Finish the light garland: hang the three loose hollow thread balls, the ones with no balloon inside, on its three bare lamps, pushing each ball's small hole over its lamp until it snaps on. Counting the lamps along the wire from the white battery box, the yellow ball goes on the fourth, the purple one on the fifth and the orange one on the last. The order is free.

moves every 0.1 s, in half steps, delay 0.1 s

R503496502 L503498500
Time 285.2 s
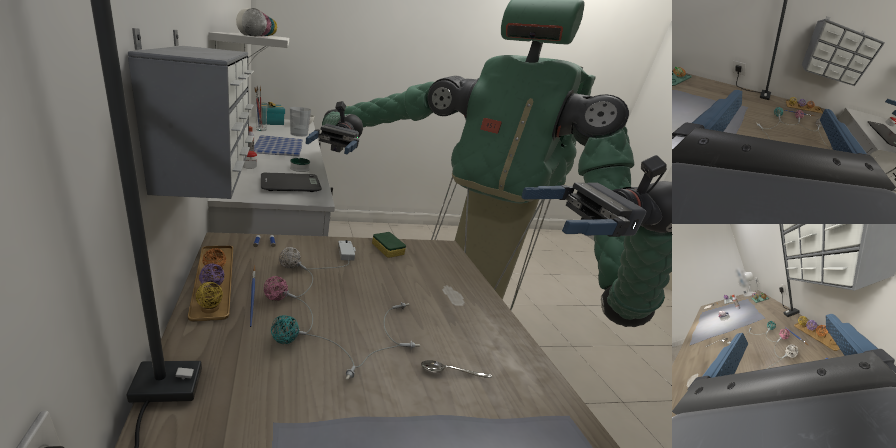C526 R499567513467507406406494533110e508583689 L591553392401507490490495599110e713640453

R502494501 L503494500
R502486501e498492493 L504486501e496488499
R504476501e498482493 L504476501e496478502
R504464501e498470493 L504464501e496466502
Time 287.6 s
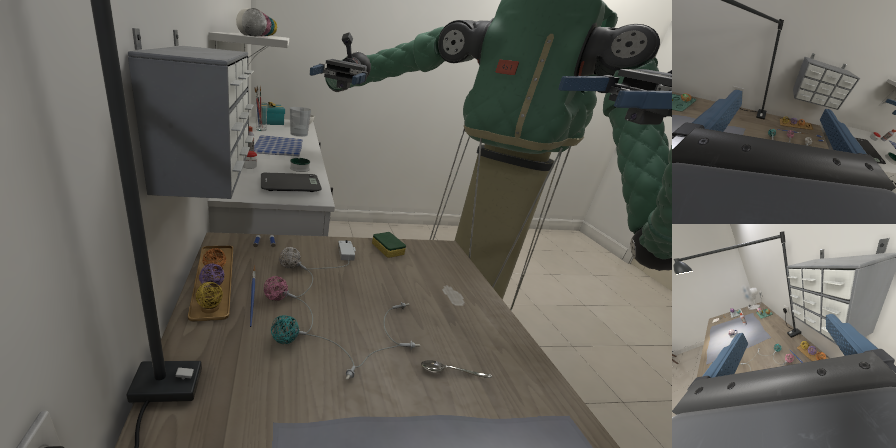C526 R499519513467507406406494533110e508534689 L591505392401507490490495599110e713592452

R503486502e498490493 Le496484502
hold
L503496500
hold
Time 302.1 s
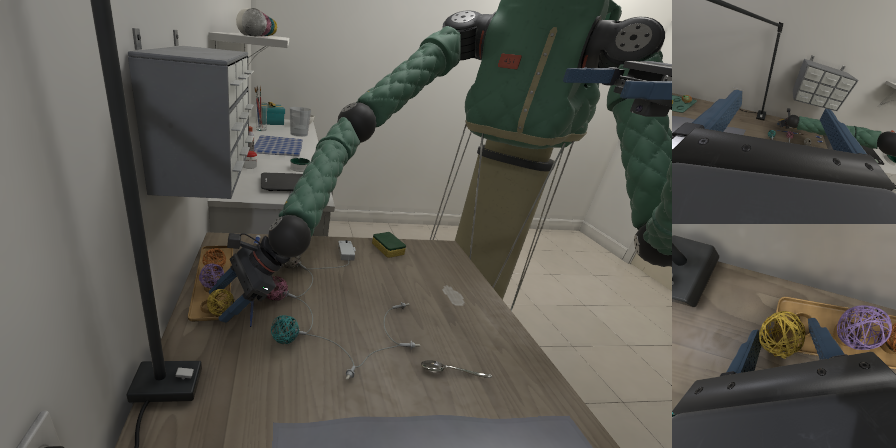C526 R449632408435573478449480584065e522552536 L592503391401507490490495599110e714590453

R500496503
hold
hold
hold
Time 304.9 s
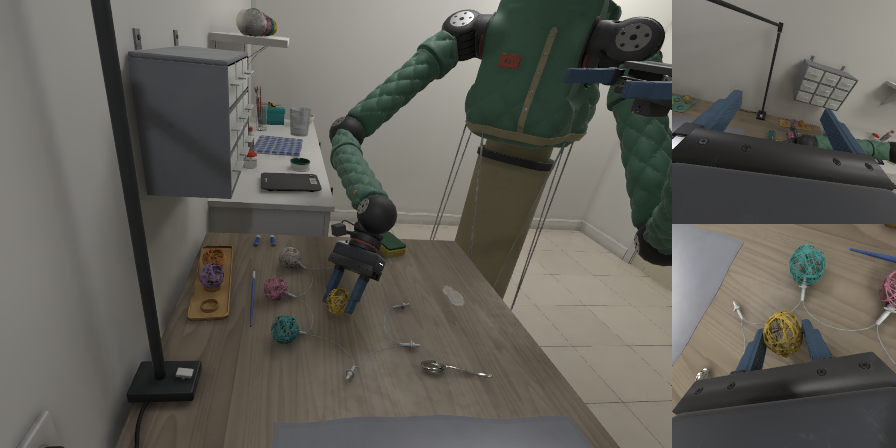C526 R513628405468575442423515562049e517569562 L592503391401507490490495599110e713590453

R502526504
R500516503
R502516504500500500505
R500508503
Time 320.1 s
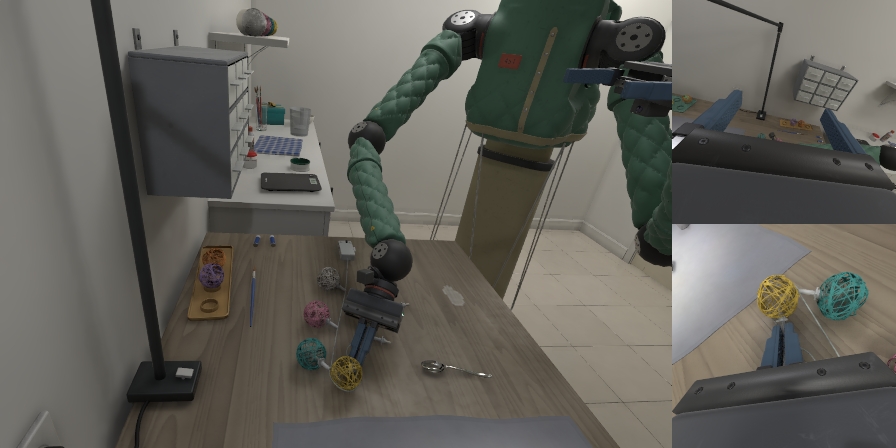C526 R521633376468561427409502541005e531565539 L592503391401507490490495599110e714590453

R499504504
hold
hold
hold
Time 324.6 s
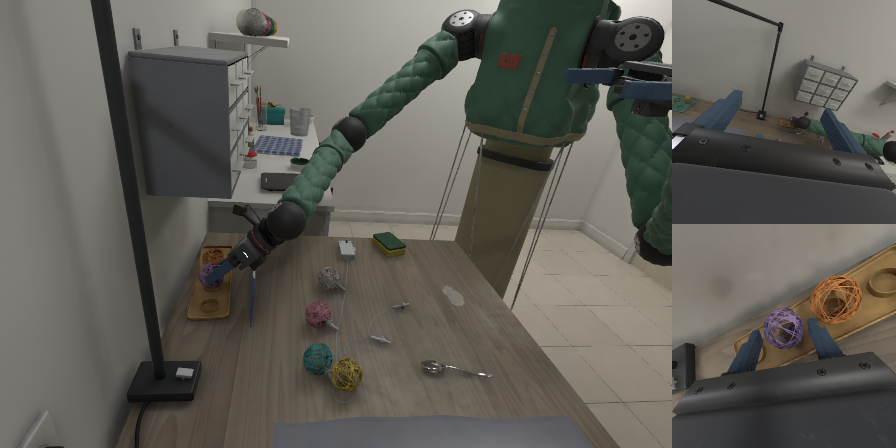C526 R438630431426566489504521598064e519566555 L592503391401507490490495599110e714590453

hold
hold
R502494504497500500487
R500496503
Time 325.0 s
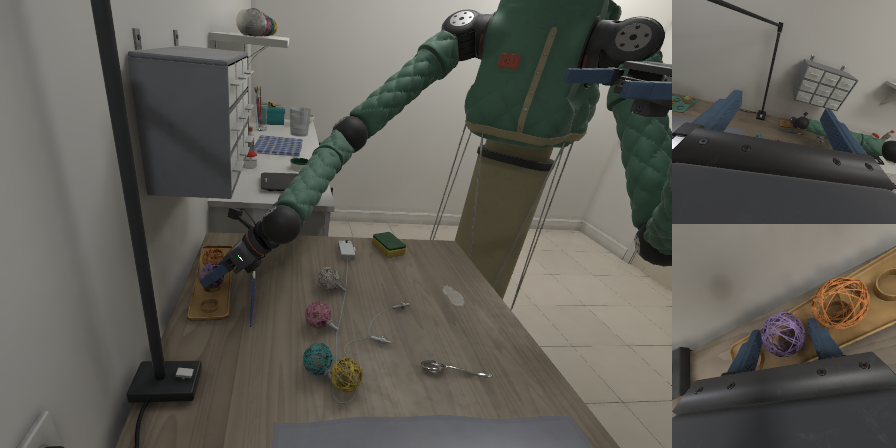C526 R437631431425566488504521598064e519566555 L592503391401507490490495599110e714590453

R500498503500500500500
hold
hold
hold
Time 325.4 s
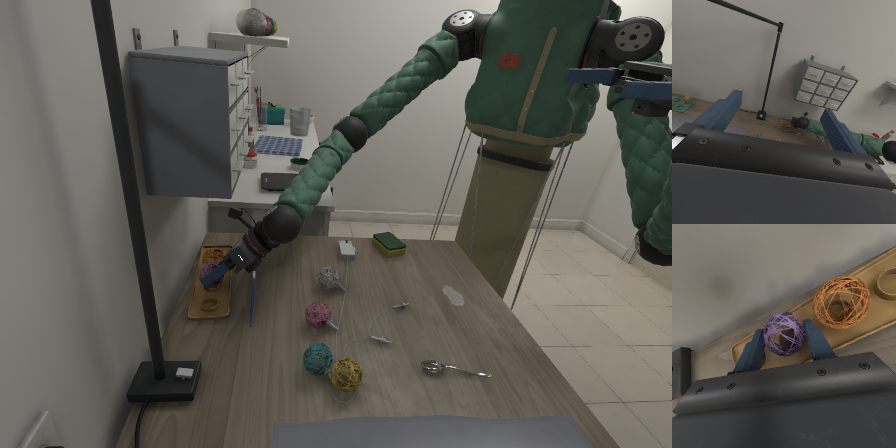C526 R437631431425566488504521598052e519566555 L592503391401507490490495599110e714590453

R500494503
R506480502
R512462504
R513454506
R512458507
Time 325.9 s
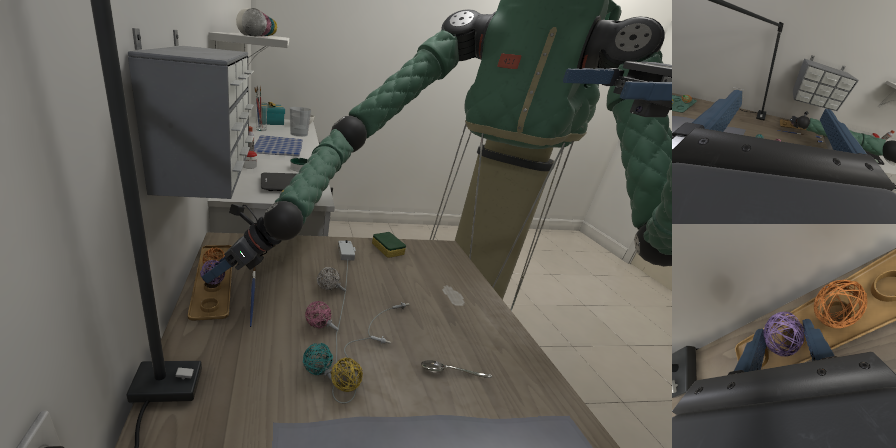C526 R439626431425566488503521598051e517566558 L592503391401507490490495599110e714590453

R508474503
R503490502
hold
hold
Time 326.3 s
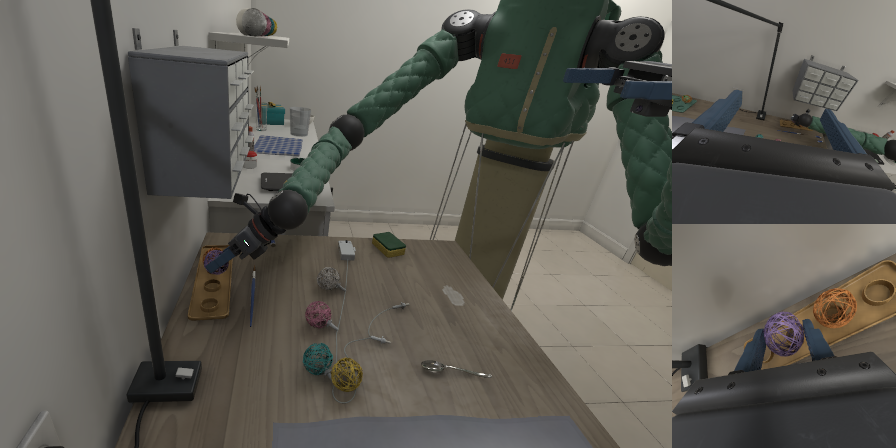C526 R440622431425566488504521598051e516565559 L592503391401507490490495599110e714590453

hold
hold
R499494504
R501494506
hold
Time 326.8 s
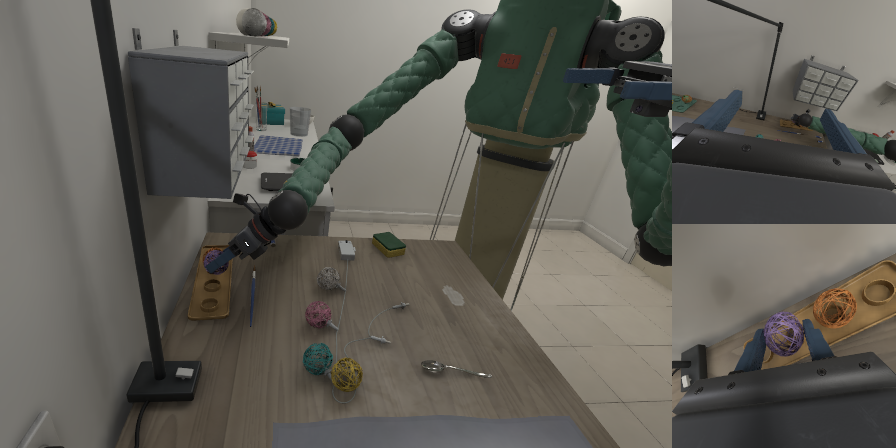C526 R440621432425566488504521598051e516565559 L592503391401507490490495599110e714590453

hold
hold
R493512499
R487526500
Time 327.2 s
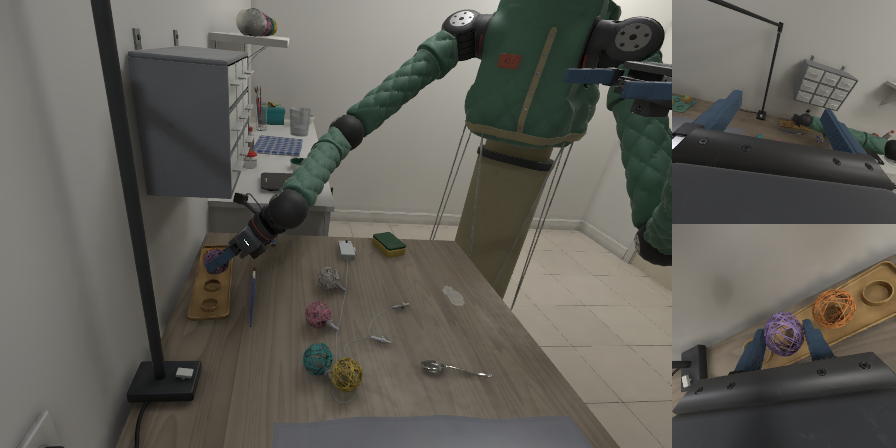C526 R440622432425566488504521598051e516565559 L592503391401507490490495599110e714590453

R487532500
R488528498
R492524501
R498516503498500499503
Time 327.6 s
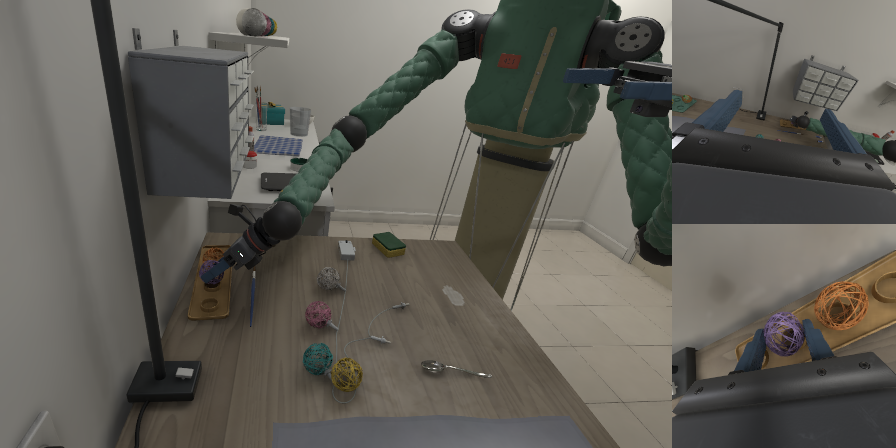C526 R437630431425566489504521598051e518565555 L592503391401507490490495599110e714590453

hold
R502500501500500500514
hold
R505494504
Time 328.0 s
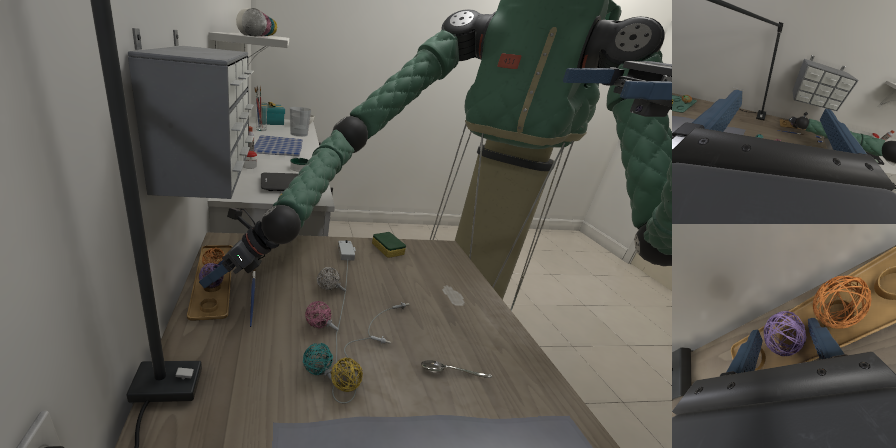C526 R437631431426566488504521598065e519566555 L592503391401507490490495599110e714590453

R522476507
R544458509
R559450506500500497500
R567450499501502496493
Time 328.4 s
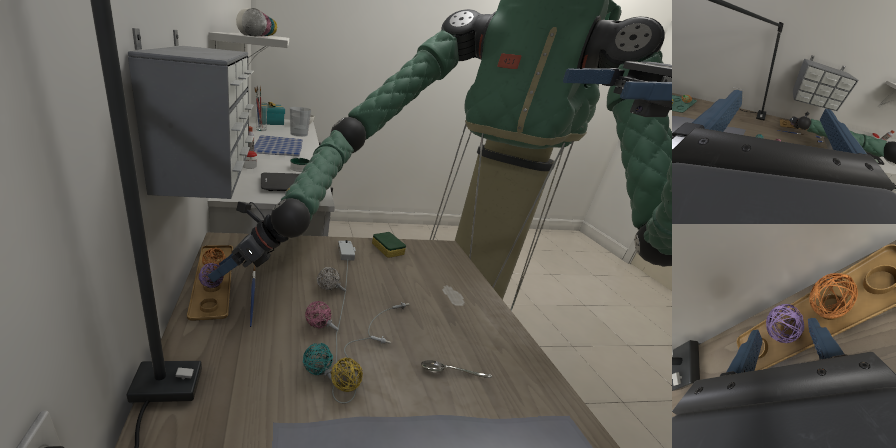C526 R446624432426566488504521598065e517568561 L592503391401507490490495599110e714590453

R575454483503506492500
R583462469504508488487
R590464461506508487500
R588464463506508487495
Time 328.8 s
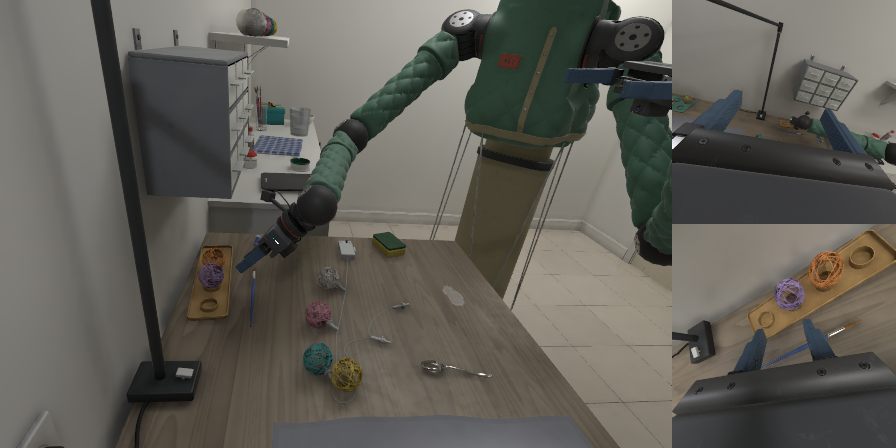C526 R463616426431572494510518598052e521568555 L592503391401507490490495599110e714590453

R590468464506508487500
R591478465506508487496
R593486464506508487500
R594494462506508487496
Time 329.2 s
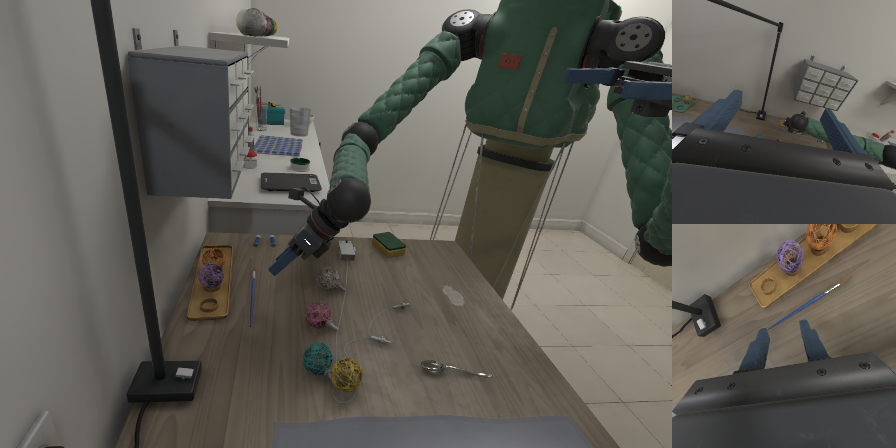C526 R483611417438579501517513598043e529568544 L592503391401507490490495599110e714590453

R594504462506506487500
R593512464504506488497
R590516464505506491500
R591520463504506488496
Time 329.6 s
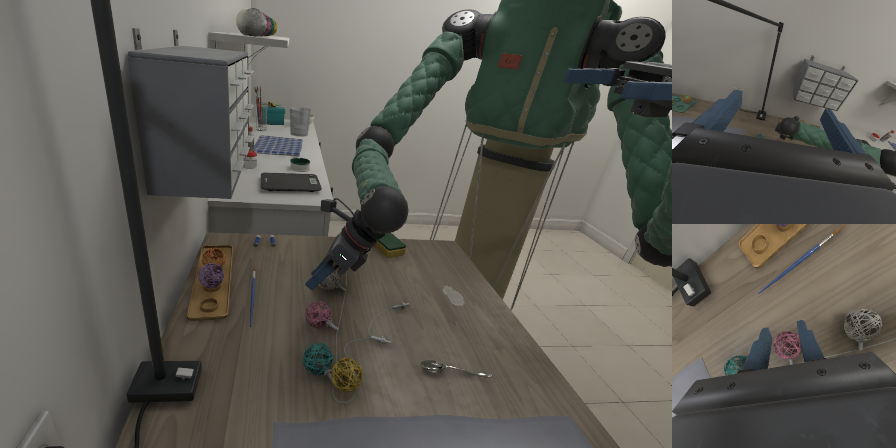C526 R503614409445584507523507597036e541568532 L592503391401507490490495599110e714590452

R586528466504508488500
R575536470504508488500
R544546484503506490500
R506548499503504492500
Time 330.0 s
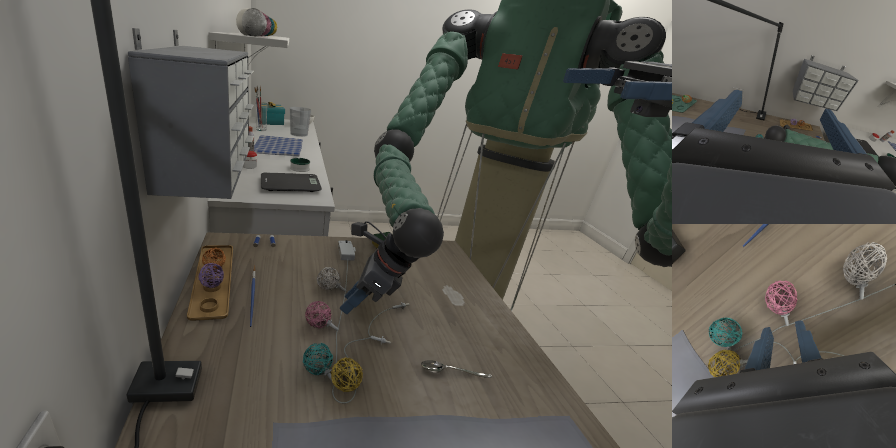C526 R518622402453587512528501596033e552566522 L592503391401507490490495599110e713590452

R492532507
R496506505500500497500
L499496504
hold
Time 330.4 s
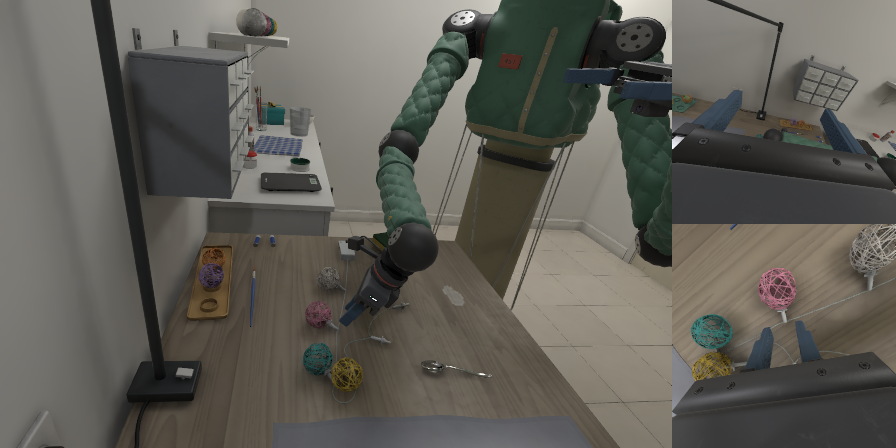C526 R517627402455588514529500596033e553566521 L592503391401507490490495599110e714590452

R498500503499500502493
R491516505499504502500 L500496503
R483532509500506500492
R481532511500504500500
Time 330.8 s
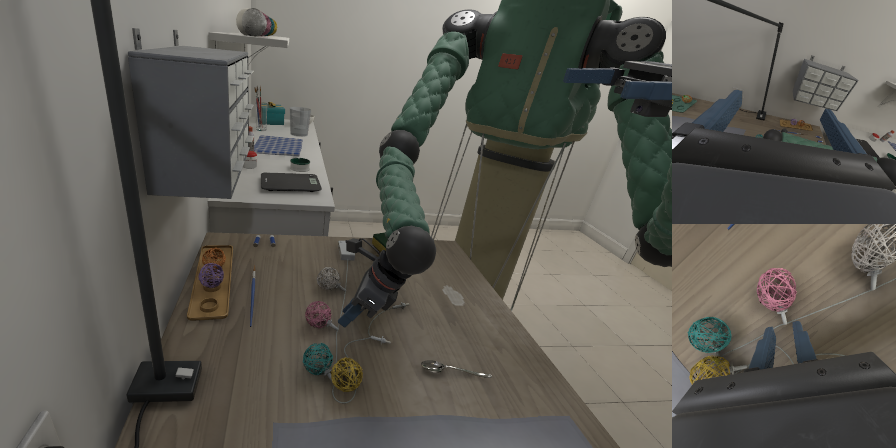C526 R515631403455588515531500595025e554565521 L592503391401507490490495599110e714590452

R487522510
R491518508
R489516507
R493508505
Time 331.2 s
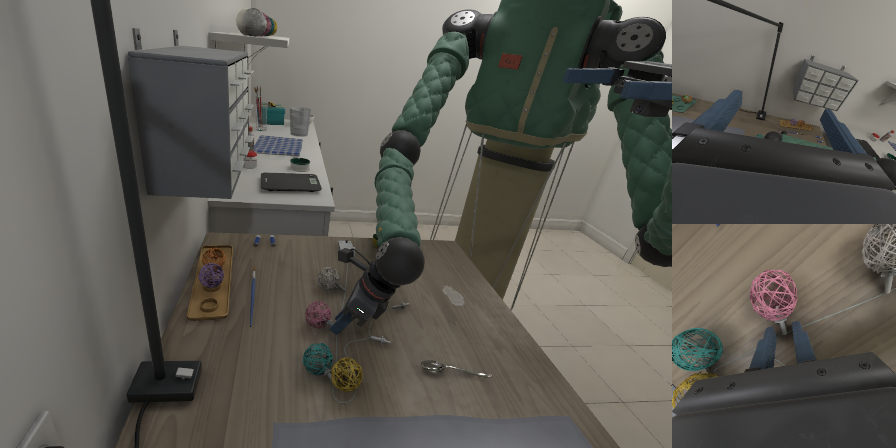C526 R512636404455588515532500595025e555566520 L592503391401507490490495599110e714590452

R499500504
hold
R500496503500502500476
hold
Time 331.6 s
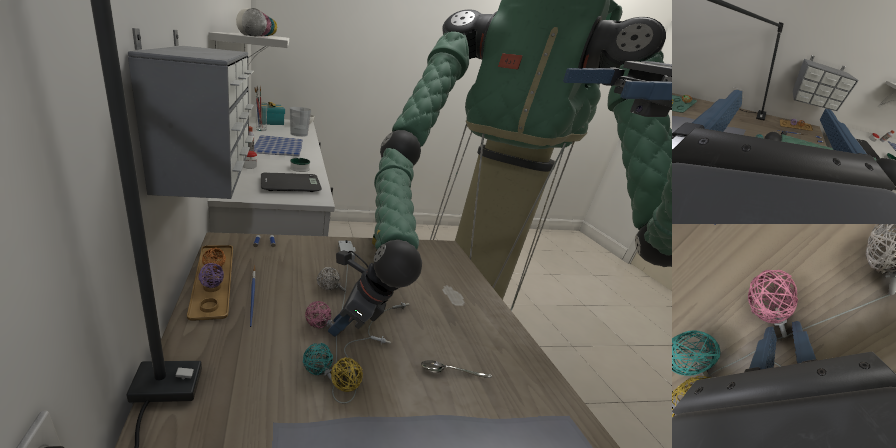C526 R512637404455588515532500595019e555565520 L592503391401507490490495599110e714590452

hold
hold
hold
hold
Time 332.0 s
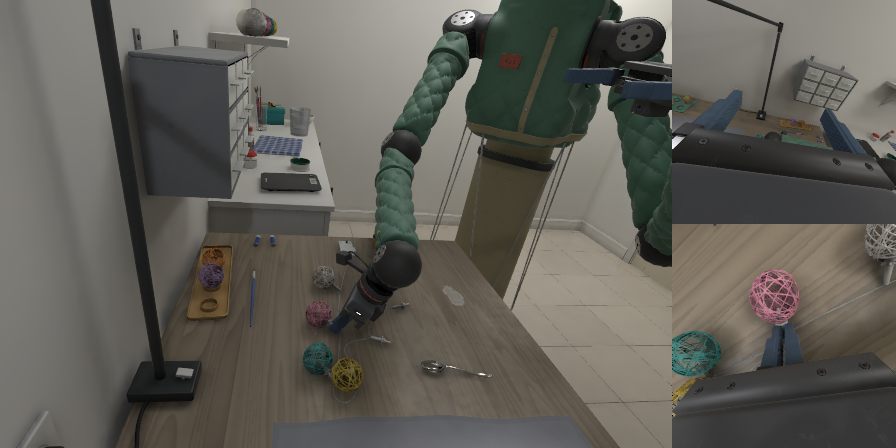C526 R512637404455588515533500595005e555565520 L592503391401507490490495599110e714590452

hold
R488486511498496499500
R474478520498490499500
R456484529500486500500
R450490531500482500500
